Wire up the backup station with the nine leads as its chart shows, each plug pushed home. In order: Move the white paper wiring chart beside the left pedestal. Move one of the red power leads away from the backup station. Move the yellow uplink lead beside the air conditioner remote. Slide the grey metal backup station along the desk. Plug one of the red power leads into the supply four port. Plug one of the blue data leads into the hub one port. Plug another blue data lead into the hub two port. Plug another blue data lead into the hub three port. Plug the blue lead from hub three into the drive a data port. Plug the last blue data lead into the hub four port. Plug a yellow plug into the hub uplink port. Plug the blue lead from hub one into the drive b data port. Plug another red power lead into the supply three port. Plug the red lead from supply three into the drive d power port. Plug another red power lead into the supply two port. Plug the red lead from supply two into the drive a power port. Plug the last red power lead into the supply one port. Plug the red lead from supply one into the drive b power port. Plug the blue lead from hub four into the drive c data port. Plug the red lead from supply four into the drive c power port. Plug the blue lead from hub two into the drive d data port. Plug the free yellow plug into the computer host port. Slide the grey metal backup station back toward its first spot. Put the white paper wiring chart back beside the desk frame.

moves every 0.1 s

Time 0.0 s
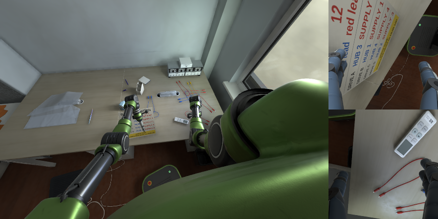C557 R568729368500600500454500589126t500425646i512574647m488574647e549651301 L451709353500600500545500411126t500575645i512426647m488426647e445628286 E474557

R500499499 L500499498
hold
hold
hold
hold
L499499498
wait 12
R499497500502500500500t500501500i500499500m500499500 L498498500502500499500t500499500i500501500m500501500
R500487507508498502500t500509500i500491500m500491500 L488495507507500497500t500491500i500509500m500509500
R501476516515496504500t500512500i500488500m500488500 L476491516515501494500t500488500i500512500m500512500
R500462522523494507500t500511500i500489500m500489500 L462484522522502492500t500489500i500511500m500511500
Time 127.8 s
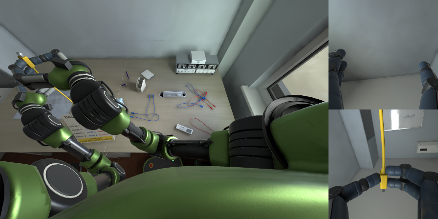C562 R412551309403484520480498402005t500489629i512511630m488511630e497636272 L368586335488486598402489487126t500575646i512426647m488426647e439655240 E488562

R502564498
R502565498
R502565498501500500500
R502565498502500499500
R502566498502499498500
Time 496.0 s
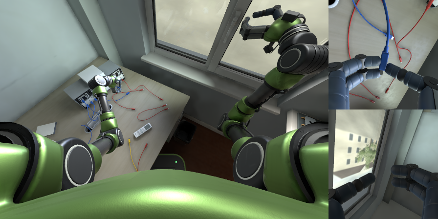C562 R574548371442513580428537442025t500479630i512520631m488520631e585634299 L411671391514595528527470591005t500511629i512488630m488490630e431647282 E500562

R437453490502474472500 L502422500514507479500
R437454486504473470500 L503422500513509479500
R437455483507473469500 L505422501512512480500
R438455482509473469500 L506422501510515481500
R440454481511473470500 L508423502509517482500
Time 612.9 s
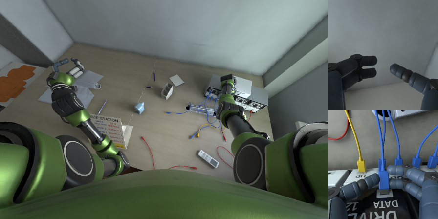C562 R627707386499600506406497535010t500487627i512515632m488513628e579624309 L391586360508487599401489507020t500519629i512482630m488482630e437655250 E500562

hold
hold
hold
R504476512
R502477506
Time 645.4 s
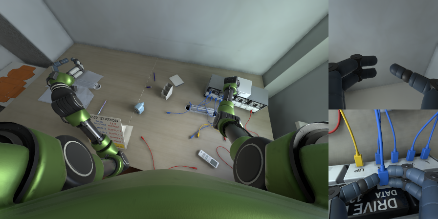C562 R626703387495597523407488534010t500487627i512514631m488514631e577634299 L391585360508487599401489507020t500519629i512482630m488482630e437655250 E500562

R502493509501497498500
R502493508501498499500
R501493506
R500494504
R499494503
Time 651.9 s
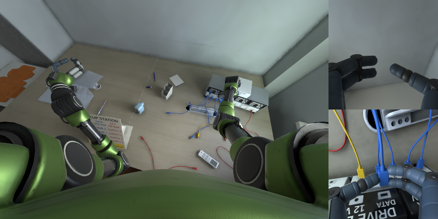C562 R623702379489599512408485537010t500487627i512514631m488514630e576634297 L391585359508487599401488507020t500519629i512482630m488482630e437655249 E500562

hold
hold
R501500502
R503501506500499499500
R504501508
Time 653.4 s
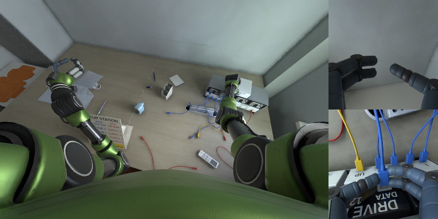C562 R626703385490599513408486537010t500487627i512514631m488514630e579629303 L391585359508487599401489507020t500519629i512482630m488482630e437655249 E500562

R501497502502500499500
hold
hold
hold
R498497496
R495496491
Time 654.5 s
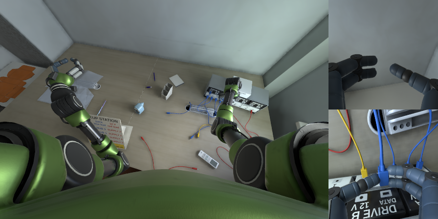C562 R623700376491598515408486536010t500487627i512514631m488514631e574640290 L391585359508487599401488507020t500519629i512482630m488482630e437655249 E500562

R512504450498499497500
R519512447497499496500
R524516446497499496500
R525518445497498496500
R526519446497498495500
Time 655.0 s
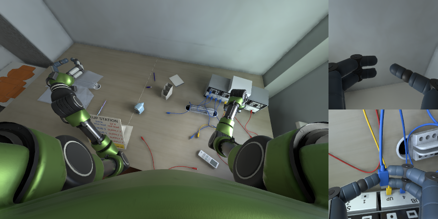C562 R632704351496599511407493535010t500487627i512514631m488514631e571648274 L391585359508487599401488507020t500519629i512482630m488482630e437655249 E500562

R525520448497498495500
R523522452498499495500
R517527462498499496500m500488492
R511532473
R505534484
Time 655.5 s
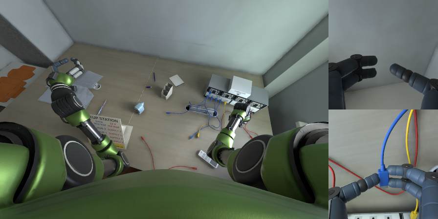C562 R642715332502600508406499533010t500487627i512514631m488514630e569652264 L391585359508487599401488507020t500519629i512482630m488482630e437655250 E500562

R502532491
R500525496
R499517498
R498509499
hold
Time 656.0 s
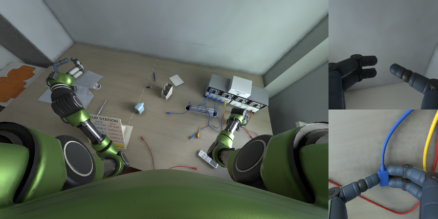C562 R643726330502600508406500533010t500487627i512514631m488514630e569652263 L391585359508487599401488507020t500519629i512482630m488482630e437655249 E500562

hold
hold
Rt500510495i500491496m500491496
Rt500503499i500497499m500497499
Rt500499500i500501500m500501500
Rt500498500i500502500m500502500
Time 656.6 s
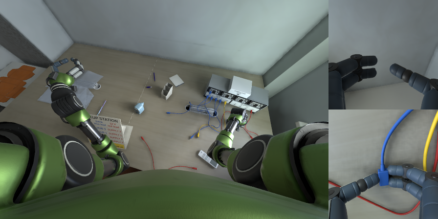C562 R643726330503600508406500533012t500486628i512515631m488515631e569652264 L391585359508487599401488507020t500519629i512482630m488482630e437655249 E500562

Rt500497499i500503499m500503499
Rt500496499i500504499m500504499
Rt500495501i500505500m500504500
Rt500496502i500503500
R499497498t500497502
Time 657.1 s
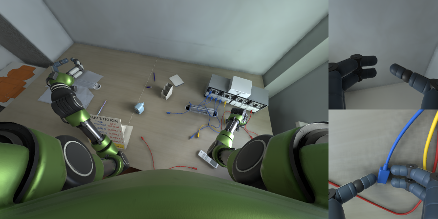C562 R643726330502600508406500533023t500480628i512520631m488520630e569652264 L391585359508487599401488507020t500519629i512482630m488482630e437655249 E500562

R499485498
R499471497
R499461497
R498460497499499500500
R498472497
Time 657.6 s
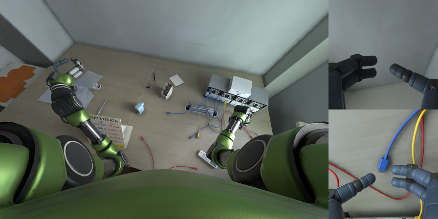C562 R643714330503600508405500533024t500479629i512521631m488520630e568653262 L391585359508487599401488507020t500519629i512482630m488482630e437655249 E500562

hold
R499497498500500500500
hold
R499500499
R499499498500501500500
R497492491498507504500
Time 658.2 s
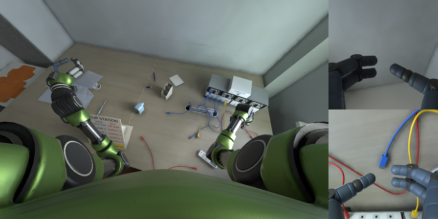C562 R642711329503600507405500532024t500479629i512521631m488520630e568653262 L391585359508487599401488507020t500519629i512482630m488482630e437655249 E500562

R496483482496514508500
R495475478495520513500
R494472478495524515500
R498477487497524514500
R502489498500522510500
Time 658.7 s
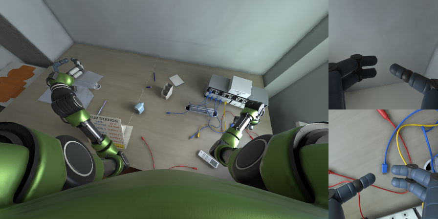C562 R640702322488599503418489556024t500479629i512521631m488520630e573651265 L391585359508487599401488507020t500519629i512482630m488482630e437655249 E500562

R505507509502515500500
R505523516502508491500
R500530517500502484500
R495527514499498482500
R494517508500497486500
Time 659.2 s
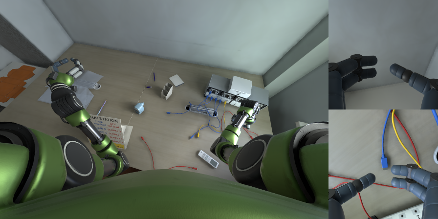C562 R642709328499600506427495568024t500479629i512521631m488520630e573650267 L391585359508487599401488507020t500519629i512482630m488482630e436655249 E500562

hold
hold
hold
hold
R499511499500499500500
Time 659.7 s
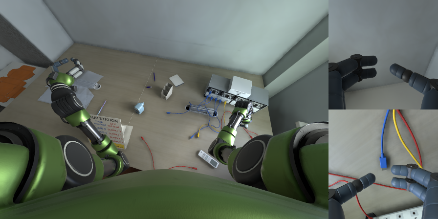C562 R642711329505600506426500567024t500479629i512521631m488520630e571651267 L391585359508487599401488507020t500519629i512482630m488482630e437655249 E500562

R499521499
R499526498499499500500
R499525498
R498521498
R498517498
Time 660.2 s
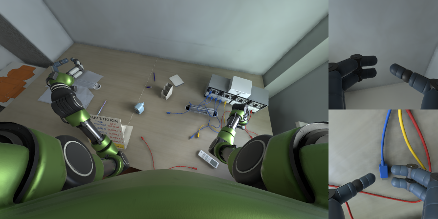C562 R642722329505600505425500566024t500479629i512521631m488520630e572650268 L391585359508487599401488507020t500519629i512482630m488482630e437655249 E500562

R499513499
R499510499
R499506499
hold
hold
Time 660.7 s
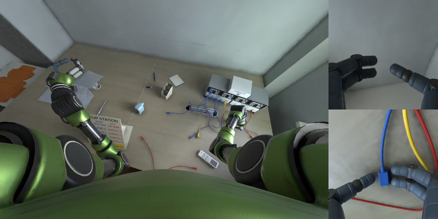C562 R642726329505600505425500566024t500479629i512521631m488520630e572650268 L391585359508487599401488507020t500519629i512482630m488482630e437655249 E500562

hold
R499500498
R499501498
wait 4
Rt500504501i500495500m500495501
hold
Rt500505500i500495500m500495500
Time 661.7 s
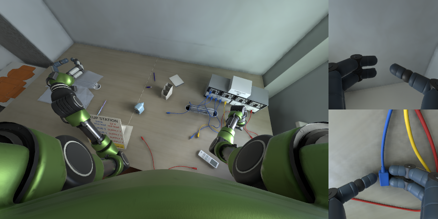C562 R642726329505600505425500566017t500482630i512517631m488516631e572650269 L391585359508487599401489507020t500519629i512482630m488482630e437655249 E500562

Rt500505500i500495500m500494500
Rt500505500i500495500m500494500
Rt500500501i500495500m500499500
Rt500502499i500499499m500499499
Rt500504497i500498497m500497497
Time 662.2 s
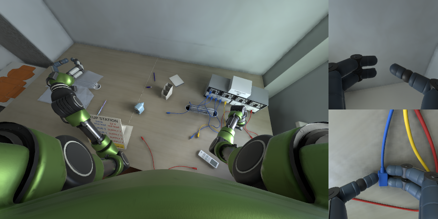C562 R642726329505600505425500566012t500484630i512514632m488514632e572650269 L391585359508487599401489507020t500519629i512482630m488482630e437655249 E500562

Rt500507496i500496497m500495497
hold
Rt500504499i500497499m500497499
Rt500503499
Rm500496498
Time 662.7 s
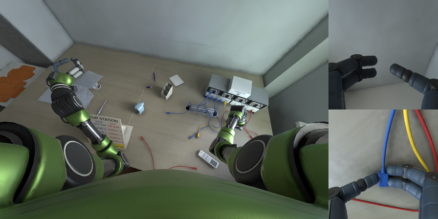C562 R642726329505600505425500566011t500486629i512514631m488514631e572650268 L391585359508487599401489507020t500519629i512482630m488482630e437655249 E500562

hold
hold
R498493500t500505497i500495497m500495497
R497484501t500506496i500494497m500494497
R494470505500500499500t500507496
R491458507499501499500
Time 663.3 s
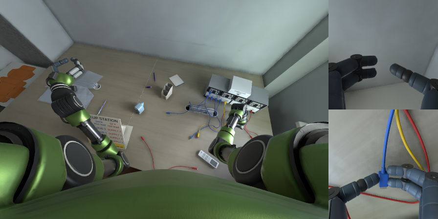C562 R640719330506600505425501566010t500486628i512514630m488513631e571650268 L391585359508487599401488507020t500519629i512482630m488482630e436655249 E500562

R488446507498504498500t500506497
R486439504497506497500t500507497i500493497m500493497
R484438505497507499500t500508496i500492496m500492496
R483441510498505503500t500509495i500491495m500491495
R483450523501499508500
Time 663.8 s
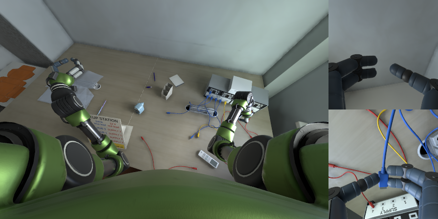C562 R634693334506600502430503572010t500486628i512514630m488513630e570650270 L391585359508487599401489507020t500519629i512482630m488482630e437655249 E500562

R485460537504492512500
R487471550507484514500
R488481558509479514500t500505498i500494497m500494497
R487491561510476511500t500506498i500493497
R486500560510477507500t500507497i500492496m500493496
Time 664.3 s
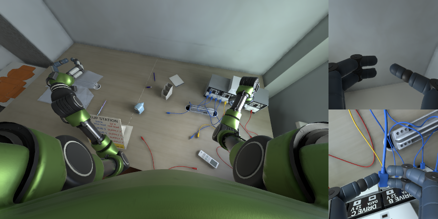C562 R628683358485598511415482549010t500486628i512514631m488513630e576643284 L391585359508487599401488507020t500519629i512482630m488482630e437655249 E500562

R483510555509481503500t500508496m500492496
R482519547508485499500t500509495i500491495
R485529532506490498500
R489535518504494498500
R494537507
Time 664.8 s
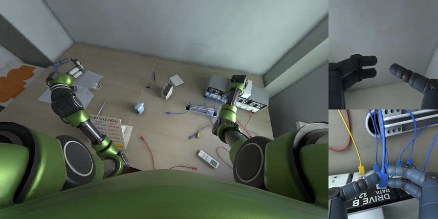C562 R622694375482597516407478530010t500486628i512514631m488513630e576639291 L391585359508487599401489507020t500519629i512482630m488482630e437655249 E500562

R497532501
R498521498
hold
Rt500505498i500493496m500494497
hold
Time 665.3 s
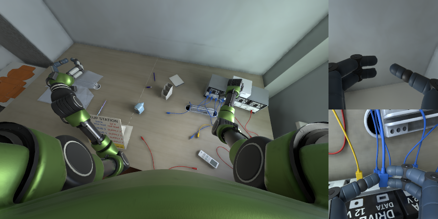C562 R621701376483597516407478530010t500486628i512514631m488513631e575639291 L391585359508487599401488507020t500519629i512482630m488482630e437655249 E500562

hold
R502501504498500493500t500507497m500493496
R504503509496499488500t500509495i500491495m500492495
R504502512496499489500m500491495
R504500511
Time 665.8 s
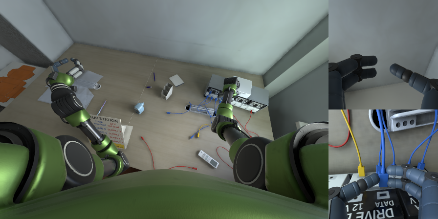C562 R623702379492599513405489530010t500486628i512514631m488513630e575637295 L391585359508487599401488507020t500519629i512482630m488482630e437655249 E500562

R503499508
R503498506
R501499503
R501498502
R500499501
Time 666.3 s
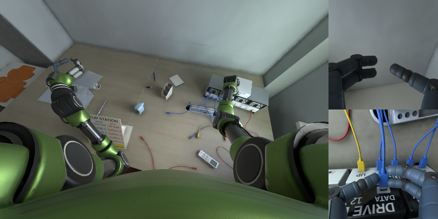C562 R625702382494599512405490530010t500486628i512514631m488513630e576634299 L391585359508487599401488507020t500519629i512482630m488482630e437655249 E500562

R500498501
R500499500
R500498500
Rt500510495i500489494m500490495
Rt500511494i500488493m500489494
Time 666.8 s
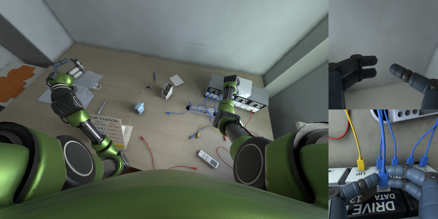C562 R625702383494599512405490530010t500487628i512514630m488513630e577633300 L391585359508487599401489507020t500519629i512482630m488482630e437655249 E500562

Rt500512493i500487492m500488493
hold
hold
R499498500
R500498500
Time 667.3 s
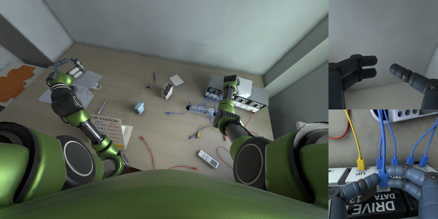C562 R625702383494599512405490530009t500487628i512514630m488513630e577632300 L391585359508487599401488507020t500519629i512482630m488482630e437655249 E500562

R500498502
R501498503
R502498504
R503498505501500499500
R503498506503500499500
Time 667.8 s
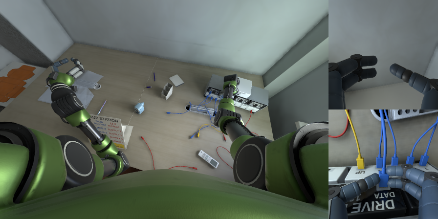C562 R626702385494599512405491530009t500487628i512513630m488513630e578631302 L391585359508487599401489507020t500519629i512482630m488482630e437655250 E500562

R503498507
R503498507502500499500
R503497506
Rt500513492i500489495m500488494
R503496506
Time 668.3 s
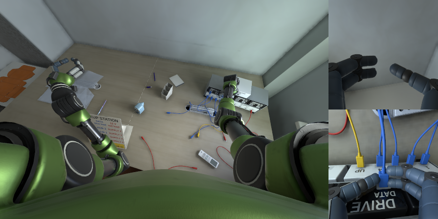C562 R627703386494599514405491530009t500487627i512513630m488513630e578630303 L392585360508486599401489507020t500519629i512482630m488482630e437655250 E500562

hold
hold
hold
R501495503
R500496500
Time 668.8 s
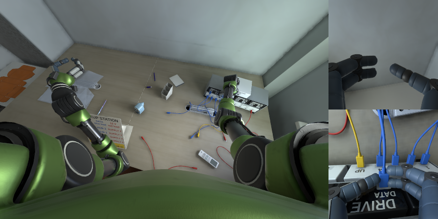C562 R627702386495599514405491530009t500487627i512513630m488513630e578631303 L392585360508487599401489507020t500519629i512482630m488482630e437655250 E500562

R498496497
R496497494
R496497494
hold
hold
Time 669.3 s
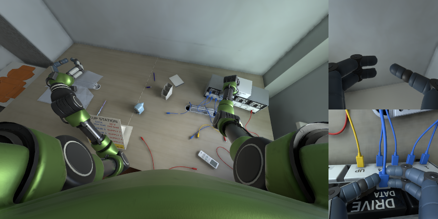C562 R625702384495599515405491530008t500487627i512513630m488513631e576633298 L391585359508487599401488507020t500519629i512482630m488482630e436655248 E500562

hold
R498497496
hold
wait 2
Rt500512493
Rt500506497i500495497m500494496
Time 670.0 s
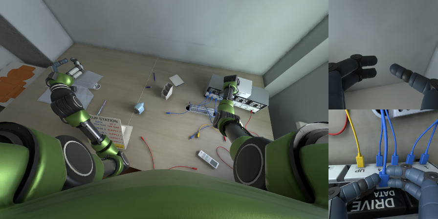C562 R625702384495599515405491530008t500487627i512512630m488513631e576633299 L391585359508487599401488507020t500519629i512482630m488482630e436655248 E500562

Rt500497501i500502500m500502499
Rt500493502i500506500m500505500
Rt500493502i500506500m500505500
Rm500504500
Rm500502500
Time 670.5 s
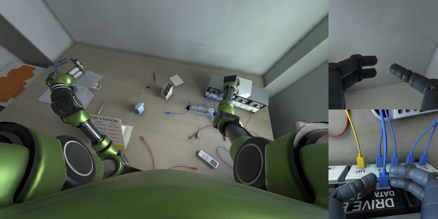C562 R626702384495599515405491530021t500480629i512518630m488518631e576633299 L391585359508487599401489507020t500519629i512482630m488482630e437655249 E500562

Rt500499500
R498499496t500501500
R496496491t500501500
R493491486
R492483482
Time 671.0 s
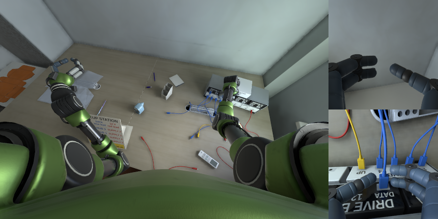C562 R625701382495599515405491530021t500481630i512519631m488519631e575635296 L391585359508487599401488507020t500519629i512482630m488482630e437655249 E500562

R491473481502500499500
R490461482504499499500
R490449485508498497500
R490439488513496496500
R490433489519495494500
